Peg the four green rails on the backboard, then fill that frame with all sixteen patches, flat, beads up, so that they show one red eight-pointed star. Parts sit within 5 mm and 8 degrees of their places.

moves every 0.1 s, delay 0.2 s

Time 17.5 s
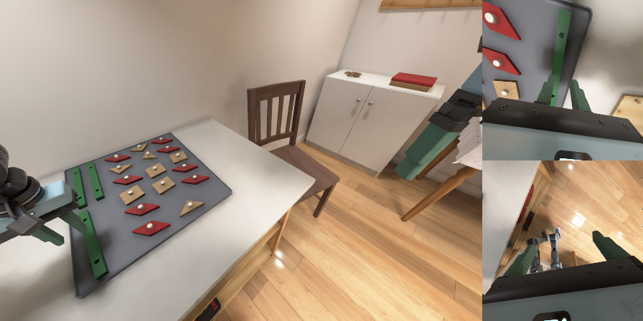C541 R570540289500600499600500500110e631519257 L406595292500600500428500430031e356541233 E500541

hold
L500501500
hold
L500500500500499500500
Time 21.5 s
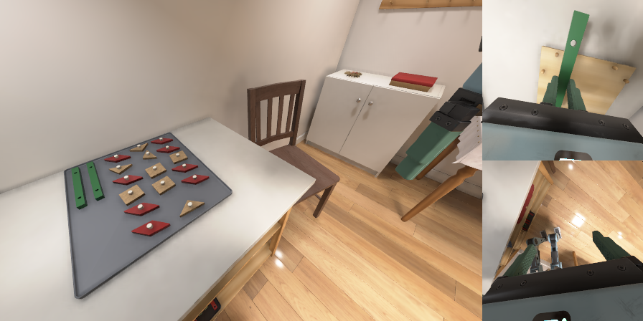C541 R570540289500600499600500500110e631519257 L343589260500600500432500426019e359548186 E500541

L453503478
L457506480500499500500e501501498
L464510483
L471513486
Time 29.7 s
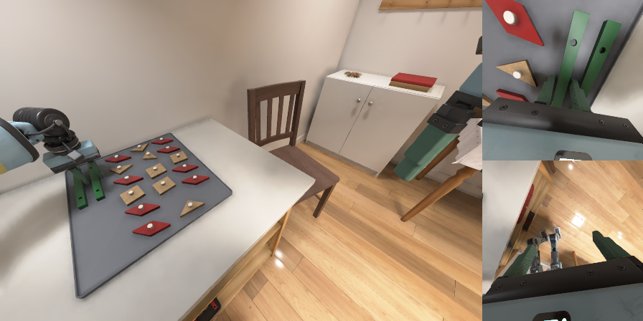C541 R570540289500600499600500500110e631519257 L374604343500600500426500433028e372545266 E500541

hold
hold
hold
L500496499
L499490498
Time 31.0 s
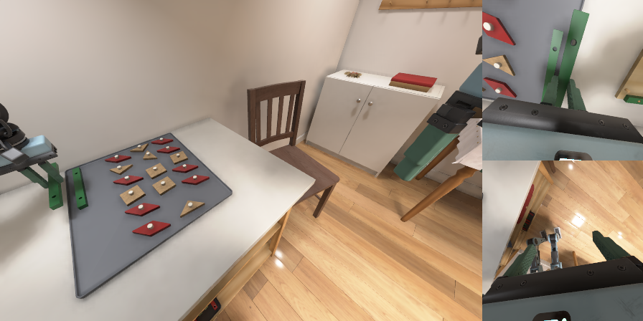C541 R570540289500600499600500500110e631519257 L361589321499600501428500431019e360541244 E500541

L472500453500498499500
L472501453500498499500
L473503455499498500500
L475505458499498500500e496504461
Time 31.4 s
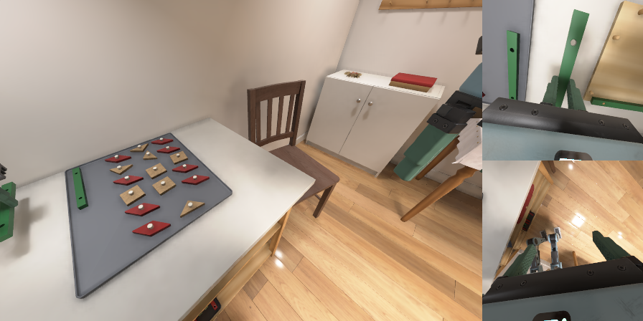C541 R570540289500600499600500500110e631519257 L348589298499600501431500428019e355542224 E500541

L479509465500498500500e499506467
Re500498499 L483513471e500505473
L488513480500499500500
L493510489
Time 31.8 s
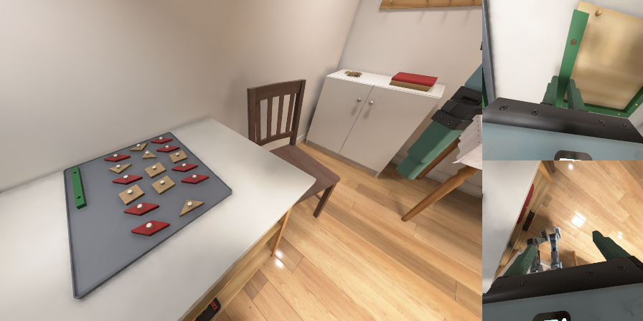C541 R570540289500600499600500500110e631519257 L340593283500600500432500426019e354544209 E500541

L496506494
L498502498
hold
hold
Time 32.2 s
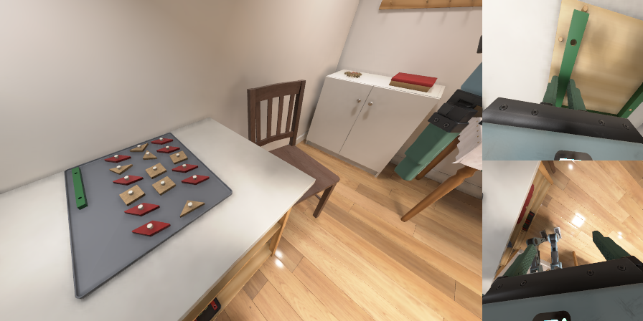C541 R570540289500600499600500500110e631519257 L338595281499600500433500426019e354544206 E500541

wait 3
L501500501
L503501502
L504502504
L504502504
L503501504
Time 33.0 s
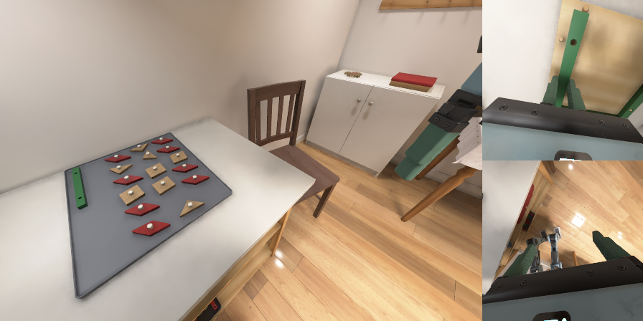C541 R570540289500600499600500500110e631519257 L339596282499600500433500426019e354544206 E500541

L503501504
L504502504
L504502504
L503502504
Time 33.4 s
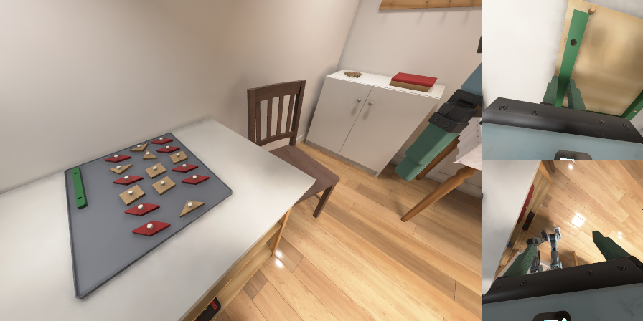C541 R570540289500600499600500500110e631519257 L341597284499600500433500426019e354544208 E500541

L502503502
L501504500
L499503499
L499502499
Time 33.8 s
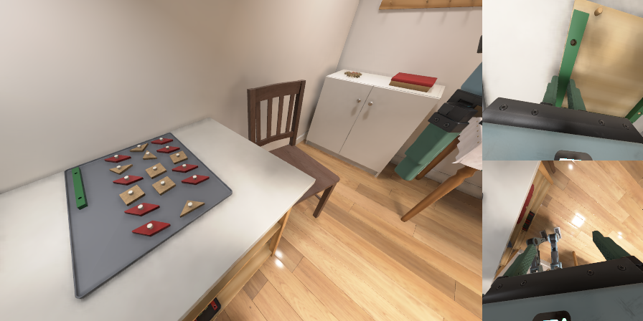C541 R570540289500600499600500500110e631519257 L342598285499600500433500426019e354544209 E500541

L499503500
L500505500
L500506500
L500505501
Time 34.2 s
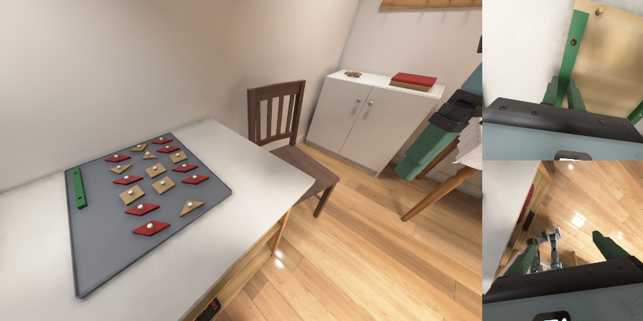C541 R570540289500600499600500500110e631519257 L342599285500600500433500426019e354544209 E500541

L500505501
hold
L500501500
hold
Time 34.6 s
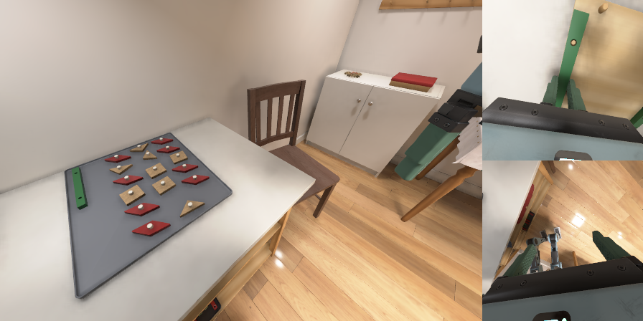C541 R570540289500600499600500500110e631519257 L342601285499600500433500426019e354544209 E500541

hold
L500501500499500500512
hold
hold
hold
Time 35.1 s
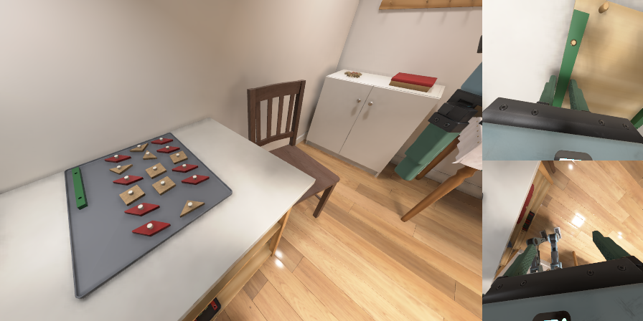C541 R570540289500600499600500500110e631519257 L342601285499600499433499426031e354544209 E500541

L500499500
L500495500
L501489502
L504480509
L509475518500501500500
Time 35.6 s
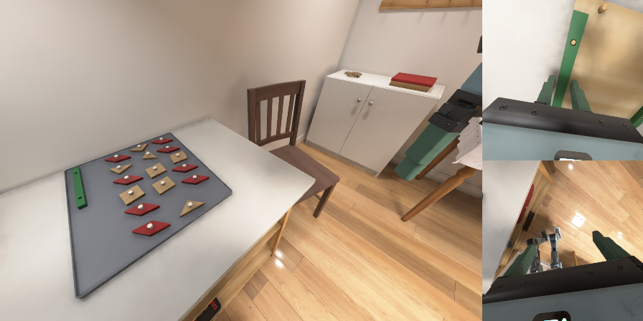C541 R570540289500600499600500500110e631519257 L342598286499600499433499426031e354544210 E500541

L516479531500502500500
L520487541500502500500
L523494546500502500500
L523499547500503500500
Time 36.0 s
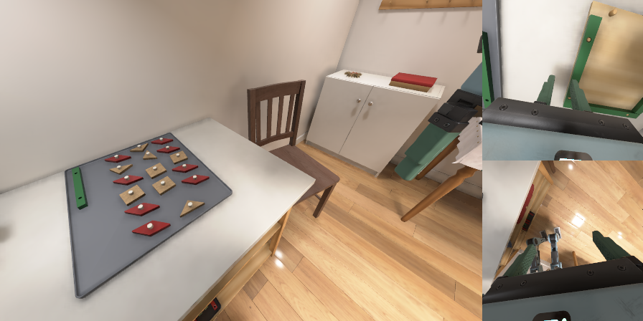C541 R570540289500600499600500500110e631519257 L349590300499600500431499428031e354542221 E500541

L524500548500503500500
L523501546500502500500e513495544
L522503544501502500500
L520506540501502500500
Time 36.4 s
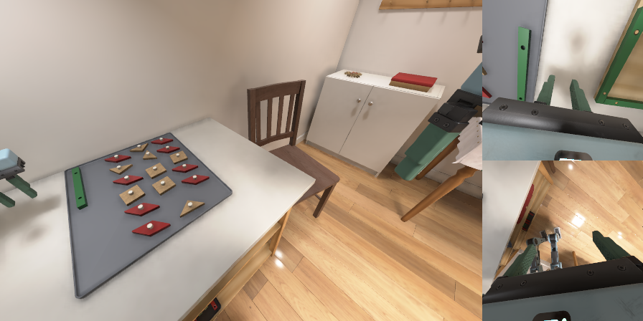C541 R570540289500600499600500500110e631519257 L357591318500600499428499430031e359541241 E500541

L517511532500502500500
L513513525500502501500
L508511518
L505508511
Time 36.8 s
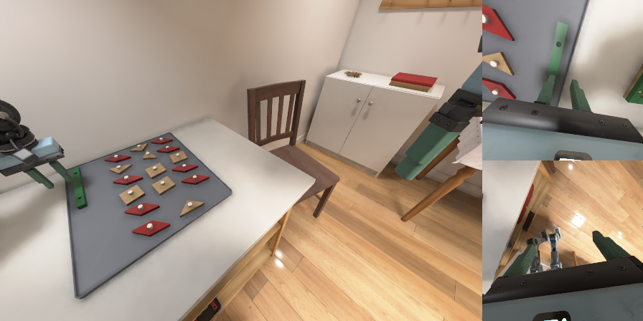C541 R570540289500600499600500500110e631519257 L365594332499600499426499432031e365541256 E500541

R500500500 L502505505
hold
hold
hold
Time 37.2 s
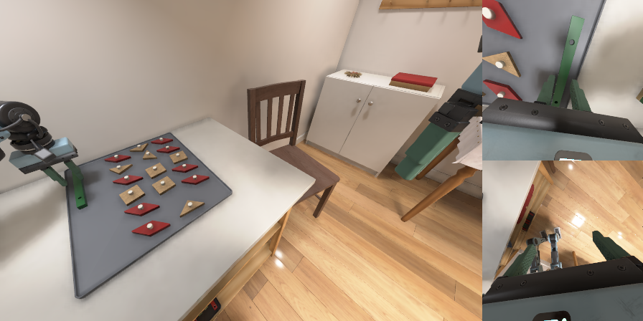C541 R570540289500600499600500500110e631519257 L366597335499600500426499433031e367542259 E500541

hold
L500504500
L500509500
L500513500
L499514500
L500510500
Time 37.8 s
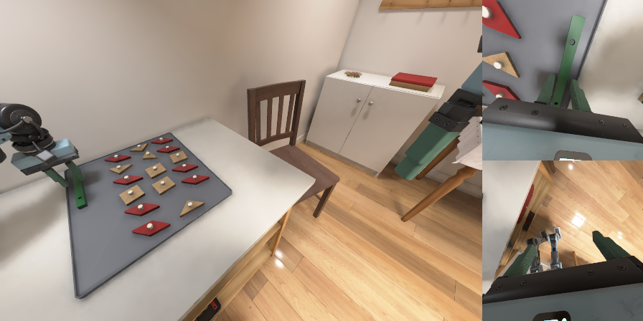C541 R570540289500600499600500500110e631519257 L366600335499600500426499433031e367543258 E500541

L500505500
L500502500
hold
hold
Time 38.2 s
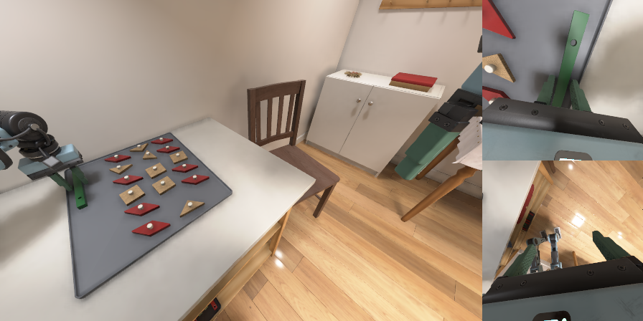C541 R570540289500600499600500500110e631519257 L366603335499600500426499433031e367544259 E500541

hold
L500500500500501500469
hold
hold
hold
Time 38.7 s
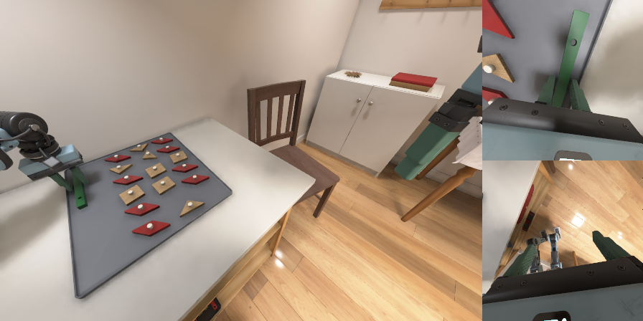C541 R570540289500600499600500500110e631519257 L366603335499600500426499433019e367545259 E500541

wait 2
L500495499
L500489498
L498479493500503500500
L496471486500507500500
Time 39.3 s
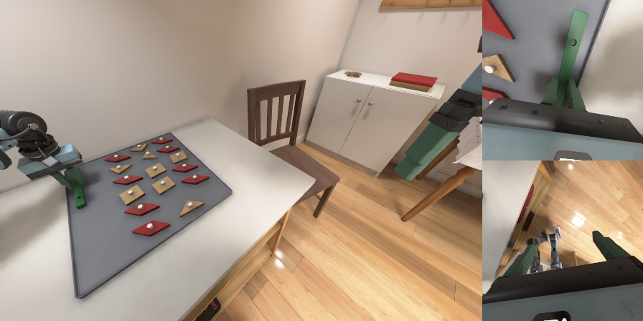C541 R570540289500600499600500500110e631519257 L366600335499600500425499434019e367544258 E501541

L493470475500512500500
L491477466500517500500
L489487462500519499500
L489495462500519499500
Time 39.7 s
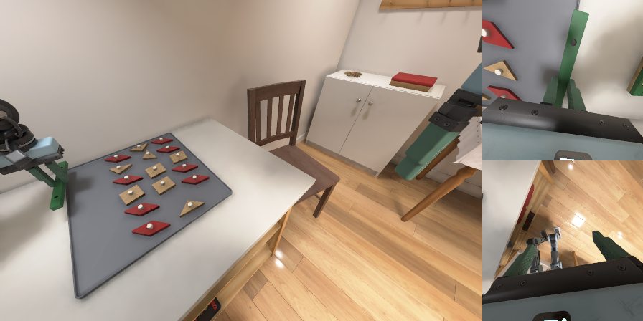C541 R570540289500600499600500500110e631519257 L363590325498600500415499447019e361541248 E500541

L489499462499519500500
L490500462499520500500
L489500461500520500500
L489500461500519500500
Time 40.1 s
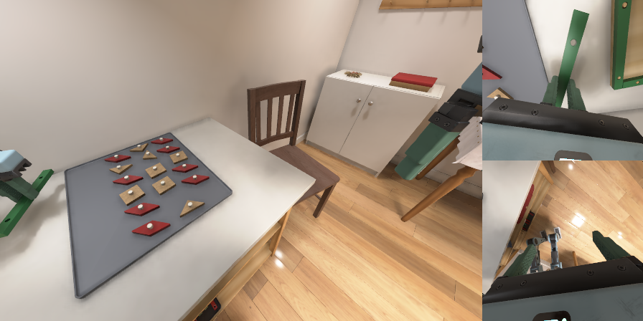C541 R570540289500600499600500500110e631519257 L358588307499600500403499477019e356542232 E500541

L489500462500519500500
L489501462499519500500
Re500500500 L489501461499519500500e499505463
L489500461500519500500
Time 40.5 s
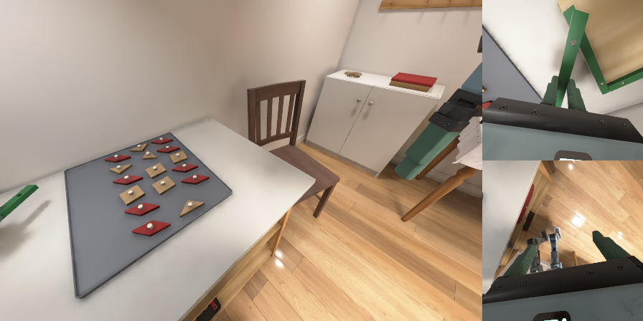C541 R570540289500600499600500500110e631519257 L354588292499600500400499502019e354542215 E500541

L490500461500520500500
L490500462499520500500
L489500462499519500500e506505465
L489500462500519500500e508507465
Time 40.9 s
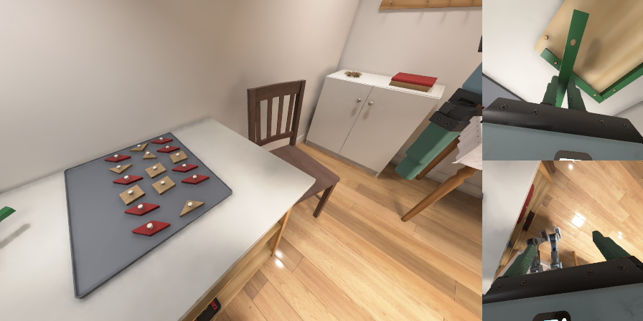C541 R570540289500600499600500500110e631519257 L350588275499600500405499531019e355544199 E500541

L490502463500518500500e509507467
L490505466500517500500
L491510471500515500500
L493513476499512500500
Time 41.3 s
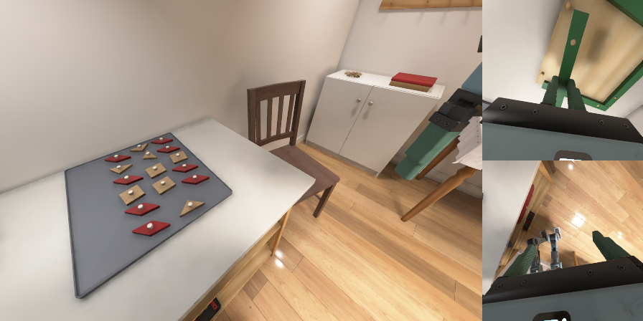C541 R570540289500600499600500500110e631519257 L345590260499600501417499555019e359547184 E500541

L495512483499509500500
L497510489500506500500
L499506495
L500503498500501500500
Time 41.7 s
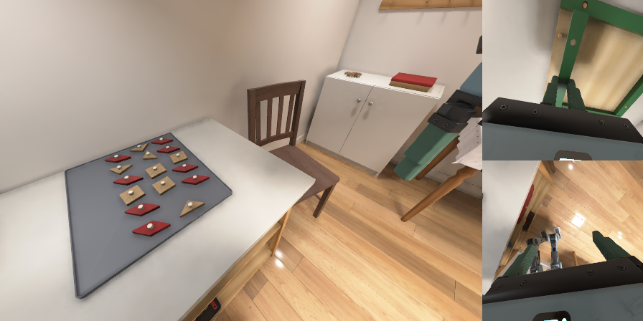C541 R570540289500600499600500500110e631519257 L343595251499600500426499567019e362548177 E500541

hold
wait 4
L500500500
L502501498
L504502496
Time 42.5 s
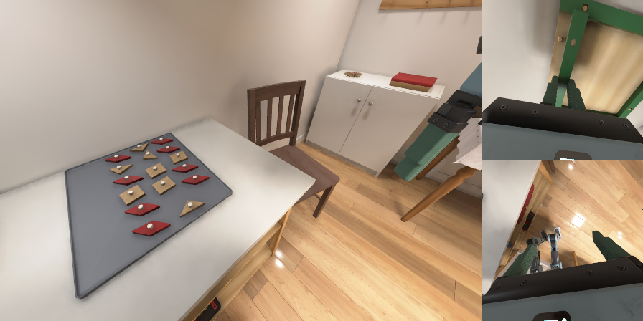C541 R570540289500600499600500500110e631519257 L343596251499600500426499567019e363548177 E500541

L504502496
L504501497
L504501497
L504502496e503505494
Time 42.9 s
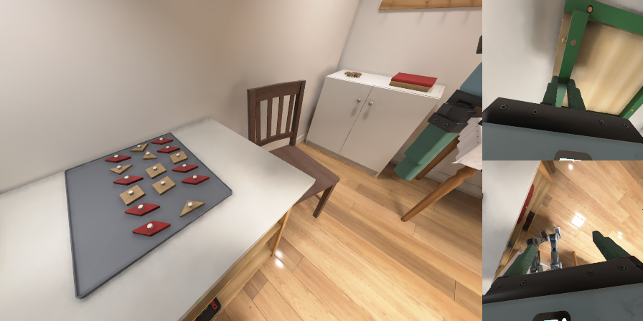C541 R570540289500600499600500500110e631519257 L345596249499600500426499567019e364548175 E500541

L504502496
L504502496
L503503498
L501504499
